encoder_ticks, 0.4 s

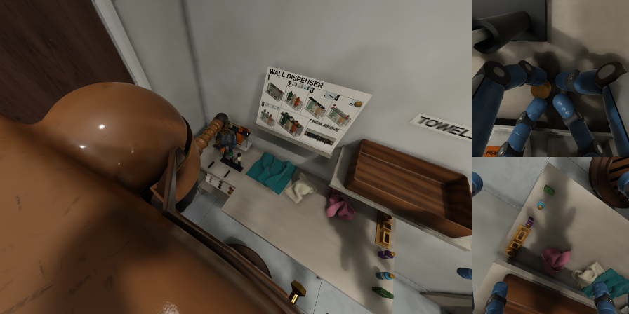R joints 83 74 -70 127 88 -115 -49, 487 -454 468, 0 0 -100, 0 100 0, 195, tips 0 -110 179, 109 0 179, 0 109 179, -109 0 179. L joints 78 37 -66 73 39 -90 -51, 570 636 22, 2 -8 -100, -84 54 -6, 27, tips 0 23 175, 24 4 177, -4 -24 176, -19 0 174. Torso joints 510. Base. Head 45 53. Camera 87 52 946, 42 42 -80, 71 -70 0
2991,2887,1250,3490,3052,736,1486,195,0,-110,179,109,0,179,0,109,179,-109,0,179,2940,2471,1297,2874,2487,1026,1472,27,0,23,175,24,4,177,-4,-24,176,-19,0,174,510,0,0,2048,2563,2654

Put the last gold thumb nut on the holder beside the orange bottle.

2991,2888,1251,3490,3052,736,1486,195,0,-110,179,109,0,179,0,109,179,-109,0,179,2962,2489,1291,2856,2504,1033,1444,13,0,22,175,17,0,173,0,-18,173,-19,0,173,510,0,0,2048,2563,2654
